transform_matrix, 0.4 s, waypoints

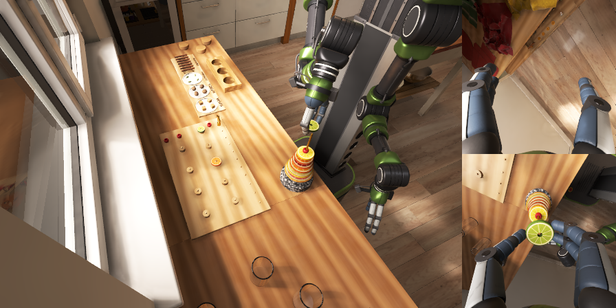R 486 222 1115, -2 7 -100, -93 -38 -1, 39, tips 0 -28 145, 12 27 146, -12 28 147. L 289 476 719, 31 34 -89, -76 -47 -45, 126, tips 0 75 145, 12 -74 147, -12 -74 147. Base. Camera 949 540 1640, -32 -52 -79, -85 53 0
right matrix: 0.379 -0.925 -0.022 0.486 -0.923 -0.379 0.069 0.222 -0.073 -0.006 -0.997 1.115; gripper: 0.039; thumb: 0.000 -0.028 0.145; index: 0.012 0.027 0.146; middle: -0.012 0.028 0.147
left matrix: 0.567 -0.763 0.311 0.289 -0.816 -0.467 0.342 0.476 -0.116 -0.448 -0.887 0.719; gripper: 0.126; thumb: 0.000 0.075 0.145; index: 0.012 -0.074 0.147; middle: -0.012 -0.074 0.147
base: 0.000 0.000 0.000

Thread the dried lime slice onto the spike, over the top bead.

right matrix: 0.379 -0.925 -0.023 0.486 -0.923 -0.380 0.065 0.225 -0.069 -0.004 -0.998 1.114; gripper: 0.024; thumb: 0.000 -0.025 0.144; index: 0.012 0.025 0.146; middle: -0.012 0.025 0.146
left matrix: 0.566 -0.763 0.310 0.289 -0.817 -0.469 0.336 0.478 -0.111 -0.444 -0.889 0.717
base: 0.000 0.002 0.000
